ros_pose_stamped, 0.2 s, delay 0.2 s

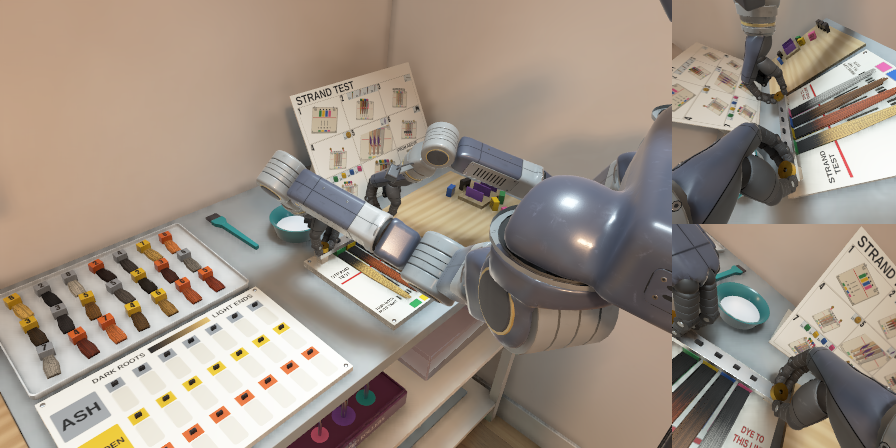R 581 -156 55, 0 0 -100, 100 -2 0, 17, tips 14 31 124, 24 64 125, 6 62 125, -10 41 57, -21 40 52. L 581 26 55, 0 0 -100, -24 97 0, 17, tips 16 -29 124, 24 -60 125, 6 -63 125, -9 -41 57, -21 -40 52. Base. Camera -43 627 692, 58 -59 -56, -70 -72 3
right_pose: {position: {x: 0.5809, y: -0.1555, z: 0.0548}, orientation: {x: -0.714, y: -0.701, z: -0.001, w: 0.002}}
right_gripper: {position: 0.0174}
right_thumb: {thumb_x: 0.0136, thumb_y: 0.0306, thumb_z: 0.1240}
right_index: {index_x: 0.0242, index_y: 0.0637, index_z: 0.1249}
right_middle: {middle_x: 0.0062, middle_y: 0.0621, middle_z: 0.1246}
right_ring: {ring_x: -0.0096, ring_y: 0.0407, ring_z: 0.0574}
right_little: {little_x: -0.0213, little_y: 0.0403, little_z: 0.0520}
left_pose: {position: {x: 0.5811, y: 0.0256, z: 0.0550}, orientation: {x: -0.118, y: 0.993, z: 0.000, w: 0.001}}
left_gripper: {position: 0.0171}
left_thumb: {thumb_x: 0.0164, thumb_y: -0.0295, thumb_z: 0.1245}
left_index: {index_x: 0.0240, index_y: -0.0605, index_z: 0.1250}
left_middle: {middle_x: 0.0056, middle_y: -0.0626, middle_z: 0.1246}
left_ring: {ring_x: -0.0094, ring_y: -0.0411, ring_z: 0.0574}
left_little: {little_x: -0.0212, little_y: -0.0404, little_z: 0.0520}
base: {forward: 0.0000, left: 0.0000, turn_left: 0.000}

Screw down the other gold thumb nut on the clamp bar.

right_pose: {position: {x: 0.5815, y: -0.1543, z: 0.0558}, orientation: {x: -0.876, y: -0.482, z: -0.001, w: -0.001}}
right_gripper: {position: 0.0023}
right_thumb: {thumb_x: 0.0175, thumb_y: 0.0487, thumb_z: 0.1186}
right_index: {index_x: 0.0226, index_y: 0.0550, index_z: 0.1220}
right_middle: {middle_x: 0.0057, middle_y: 0.0555, middle_z: 0.1218}
right_ring: {ring_x: -0.0101, ring_y: 0.0420, ring_z: 0.0562}
right_little: {little_x: -0.0212, little_y: 0.0408, little_z: 0.0515}
left_pose: {position: {x: 0.5825, y: 0.0262, z: 0.0553}, orientation: {x: 0.152, y: 0.988, z: -0.002, w: -0.002}}
left_gripper: {position: 0.0026}
left_thumb: {thumb_x: 0.0156, thumb_y: -0.0507, thumb_z: 0.1179}
left_index: {index_x: 0.0223, index_y: -0.0514, index_z: 0.1220}
left_middle: {middle_x: 0.0054, middle_y: -0.0544, middle_z: 0.1211}
left_ring: {ring_x: -0.0100, ring_y: -0.0417, ring_z: 0.0568}
left_little: {little_x: -0.0214, little_y: -0.0416, little_z: 0.0509}
